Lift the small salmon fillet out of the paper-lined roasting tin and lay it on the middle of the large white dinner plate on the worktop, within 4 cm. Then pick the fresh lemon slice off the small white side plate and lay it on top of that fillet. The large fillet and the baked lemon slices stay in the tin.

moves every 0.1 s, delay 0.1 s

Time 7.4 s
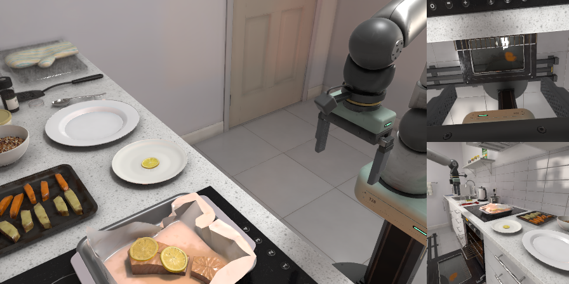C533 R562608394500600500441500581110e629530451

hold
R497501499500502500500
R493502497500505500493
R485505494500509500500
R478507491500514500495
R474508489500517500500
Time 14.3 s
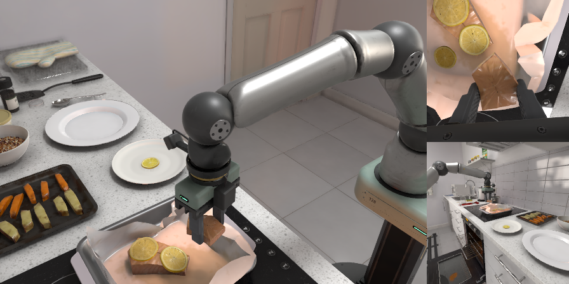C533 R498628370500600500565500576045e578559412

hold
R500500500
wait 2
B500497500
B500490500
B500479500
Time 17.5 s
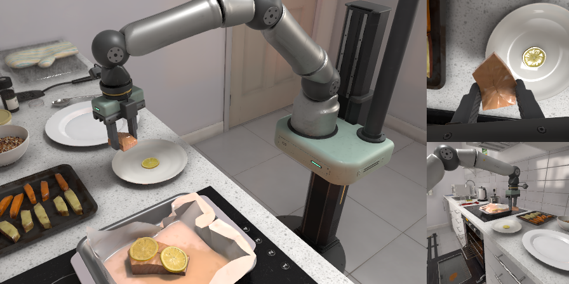C533 R447629441500600500565500576042e527559481

R481507532
R478507539
R476507542
R476507542
R475508541
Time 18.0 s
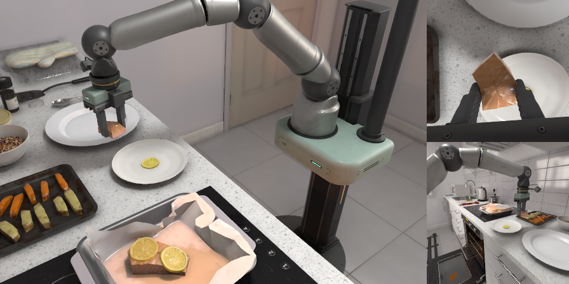C533 R435632461500600500565500576042e521561488

R475507542
R476508542
R476508542
R476508542
R476507541
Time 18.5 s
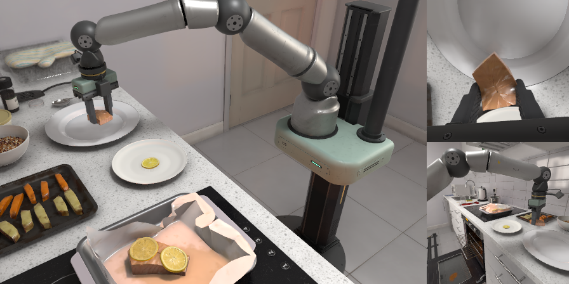C533 R421637484500600500565500576042e511568497

R476508541
R478512538
R485522526
R492530513
R497528504
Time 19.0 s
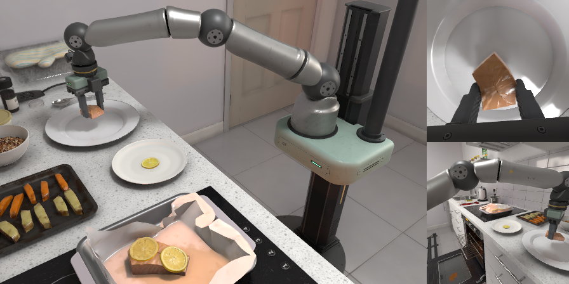C533 R410645502500600500565500576042e500580507

R499522502
R500515500
R500510500
R501505500
R501502500500499500500
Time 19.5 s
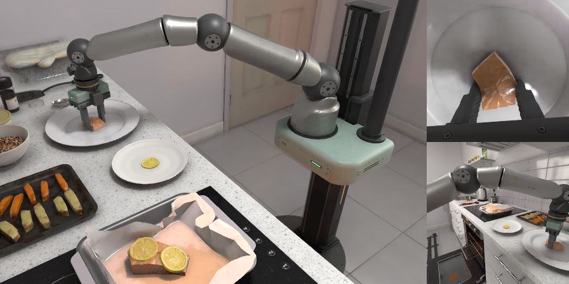C533 R409655503500600500565500576042e499583507

hold
hold
R500500500500500500521
hold
hold
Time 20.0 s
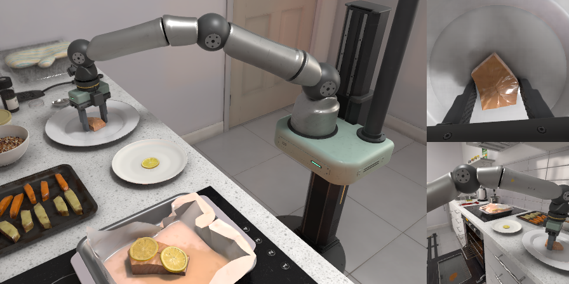C533 R409655503500600500564500577063e499582507

hold
R500499500
R500494500
R500488500
R501478499
R503471496
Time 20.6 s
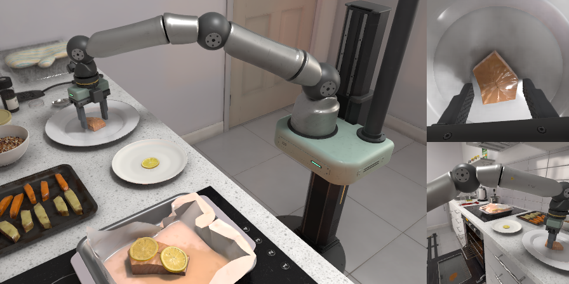C533 R409652503500600500564500577063e499582507

R514475485
R527485473
R534493465
R536499464
R537502463
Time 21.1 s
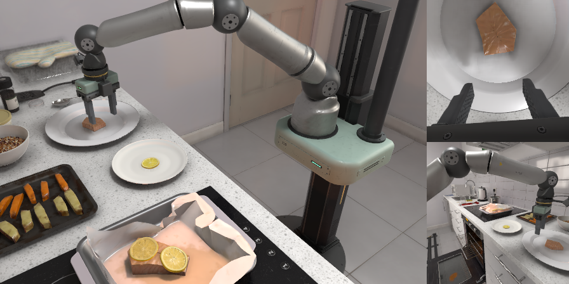C533 R422642491500600500564500577063e509568502

R538501462
R537501462
R537502463
R537502464
R536501464
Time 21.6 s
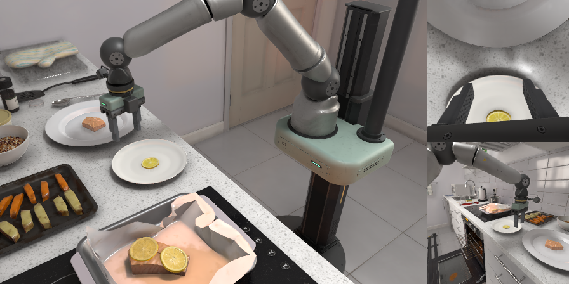C533 R443643470500600500564500577063e524555493

R531501468
R525501474
R517501482
R511500489
R505500495
